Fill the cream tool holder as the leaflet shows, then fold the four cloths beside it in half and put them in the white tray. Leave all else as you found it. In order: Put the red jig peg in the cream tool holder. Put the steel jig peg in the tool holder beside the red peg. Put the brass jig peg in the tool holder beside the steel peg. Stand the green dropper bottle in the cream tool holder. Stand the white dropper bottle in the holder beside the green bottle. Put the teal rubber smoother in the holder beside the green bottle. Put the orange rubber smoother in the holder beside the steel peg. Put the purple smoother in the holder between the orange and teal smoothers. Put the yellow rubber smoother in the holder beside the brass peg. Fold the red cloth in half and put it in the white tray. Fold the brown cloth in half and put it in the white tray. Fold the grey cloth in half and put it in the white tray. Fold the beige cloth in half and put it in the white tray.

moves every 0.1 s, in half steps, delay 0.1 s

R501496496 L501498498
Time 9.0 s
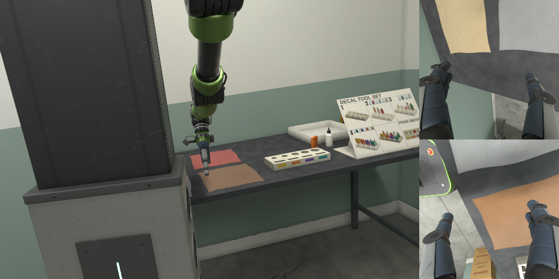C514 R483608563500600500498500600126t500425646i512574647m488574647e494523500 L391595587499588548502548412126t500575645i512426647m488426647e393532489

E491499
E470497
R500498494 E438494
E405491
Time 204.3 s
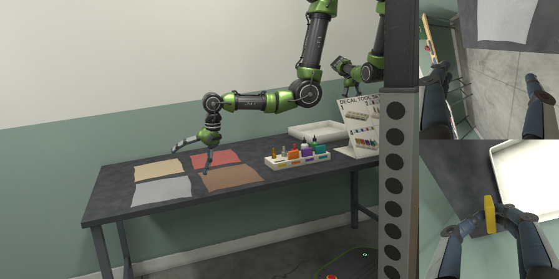C514 R701585716500600500400500497009t500488645i512514647m488514647e695539631 L470590533429570495570571505126t500575645i512426647m488426647e583541541

R389486463502464502500
R390490457500464502500
R390492455500464502500
R392492456500464500500
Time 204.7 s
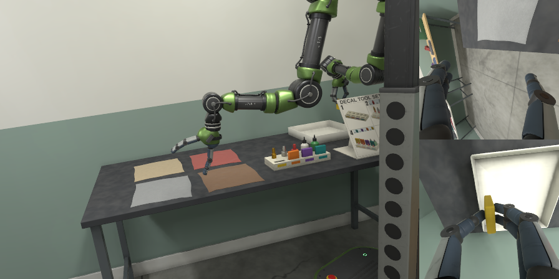C514 R681583710500600501403500475009t500487645i512514647m488514647e691540625 L470590533429570495570571505126t500575645i512426647m488426647e583541541

R392492456500464500500
R392490456500464500500
R391492453500464502500
R391490453500464502500
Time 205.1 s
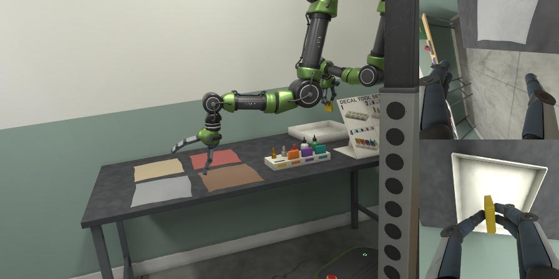C514 R662582703501600501411501455009t500487645i512514647m488514647e688541620 L470590533429570495570571505126t500575645i512426647m488426647e583541541

R392490456500466502500
R392490456500466502500
R392492456498466502500
R392492456498464502500
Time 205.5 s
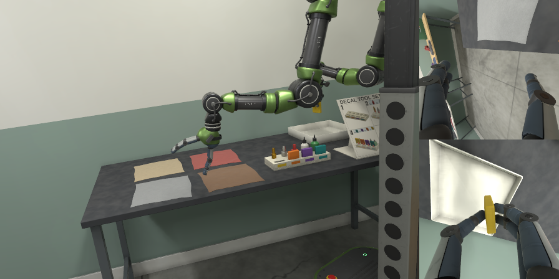C514 R643580695500600501422501437009t500487645i512514647m488514647e684541618 L470590533429570495570571505126t500575645i512426647m488426647e583541541

R392492456500464502500
R393492452500464502500
R396494446500464500500
R404494435500466500500
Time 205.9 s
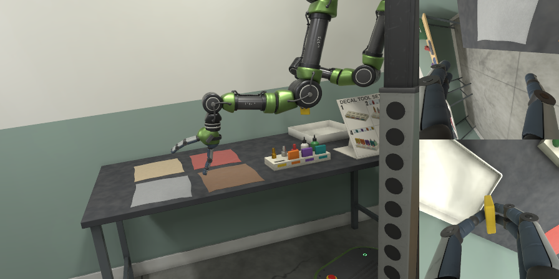C514 R624579687500600500438500422009t500487645i512514647m488514647e678540618 L470590533429570495570571505126t500575645i512426647m488426647e583541541

R412498425500468502500
R422504414500470502500
R430506408500470502500
R437508403500470502500
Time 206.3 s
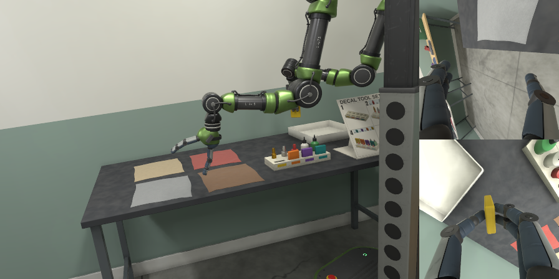C514 R608579674500600501454501411009t500487645i512514647m488514647e674539616 L470590533429570495570571505126t500575645i512426647m488426647e583541541

R439508399500472502500
R439510399500472502500
R439510399500472500500
R439510399498472500500
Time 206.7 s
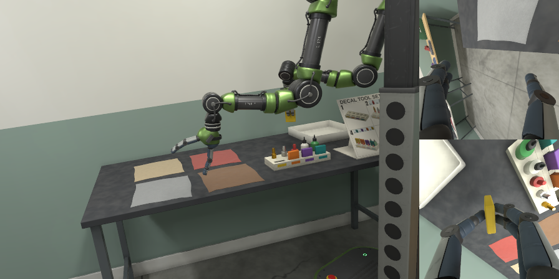C514 R596581657500600501470501405009t500487645i512514647m488514647e672539611 L470590533429570495570571505126t500575645i512426647m488426647e583541541

R439510399498472500500
R439508399498472502500t500514495i500486494
R439508399500472502500
R439508399500472502500
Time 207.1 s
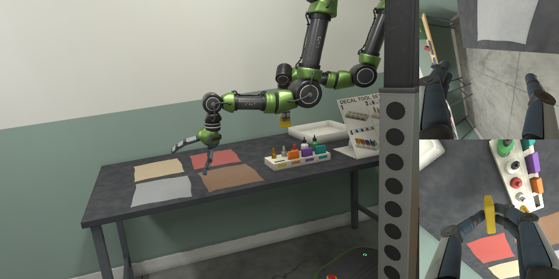C514 R585583639500600500486500401009t500487645i512514646m488514646e668538607 L470590533429570495570571505126t500575645i512426647m488426647e583541541

R439508399500472500500
R440510397498472500500
R444514398498472502500
R452522397496474501500
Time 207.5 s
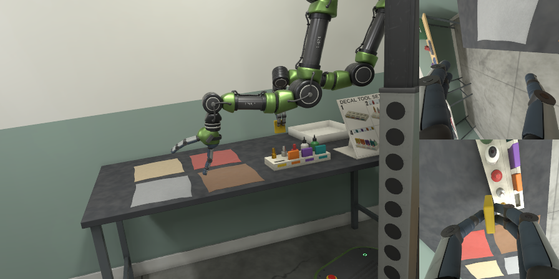C514 R574585622500600501504501400009t500487646i512514646m488514646e662536603 L470590533429570495570571505126t500575645i512426647m488426647e583541541

R462534397496474501500
R477550402494478499500
R488566410494482501500
R497578438494488501500
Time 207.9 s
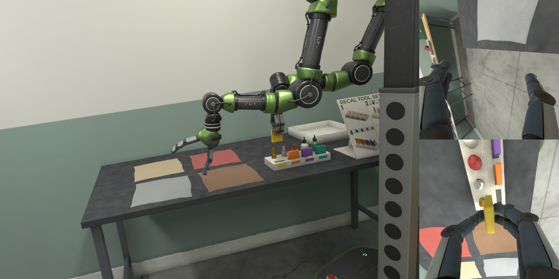C514 R568592604501600498518498402009t500487646i512514646m488514646e657534598 L470590533429570495570571505126t500575645i512426647m488426647e583541541

R500580465
R502568488
R503552496
R502530498
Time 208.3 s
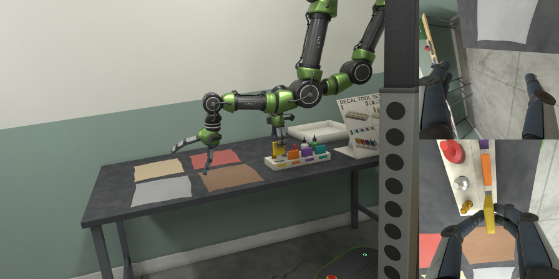C514 R567605598501600496522496403009t500487646i512514646m488514646e655533595 L470590533429570495570571505126t500575645i512426647m488426647e583541541

R502514498500500500500
R502502498
hold
hold
R504504499504500503500
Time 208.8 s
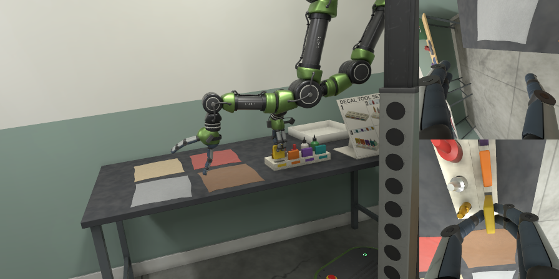C514 R567608598501600496522496403009t500487646i512514646m488514646e654532595 L470590533429570495570571505126t500575645i512426647m488426647e583541541

R506510499507500505500
R509514498
R509514498
R506510499
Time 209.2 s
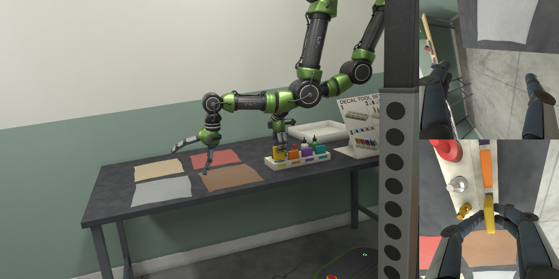C514 R567610598499600499522499402009t500487646i512514646m488514646e655533595 L470590533429570495570571505126t500575645i512426647m488426647e583541541

hold
hold
hold
hold
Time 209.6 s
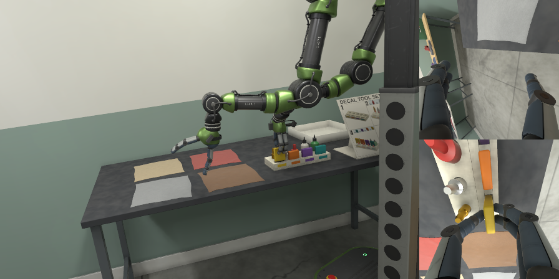C514 R568611598499600499522499402009t500487646i512514646m488514646e655533595 L470590533429570495570571505126t500575645i512426647m488426647e583541541

R504500499502502500500
R504502499
R502506498
R502508498
R502510498
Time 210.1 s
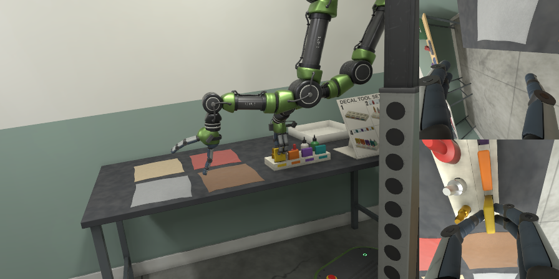C514 R568612598499600500521500402009t500487646i512514646m488514646e655533594 L470590533429570495570571505126t500575645i512426647m488426647e583541541

R504514499
R506520501t500515494i500488496
R508526501
R510530502
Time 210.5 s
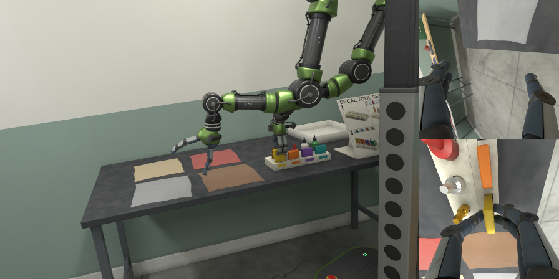C514 R567613597498600500521501402009t500487645i512513645m488514646e654532594 L470590533429570495570571505126t500575645i512426647m488426647e583541541

R512534500
R516532503t500516492i500489496m500488495
R518532503
hold
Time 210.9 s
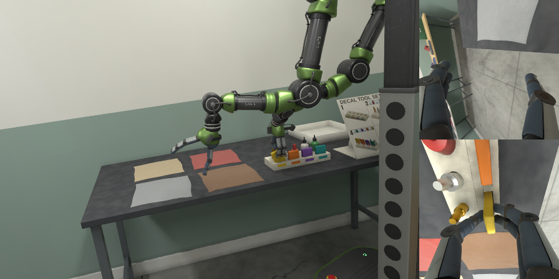C514 R565615597497600500521501402009t500488645i512514645m488514646e652531594 L469591532429570495570571505126t500575645i512426647m488426647e583541541

hold
R524520502
hold
hold
R520508502
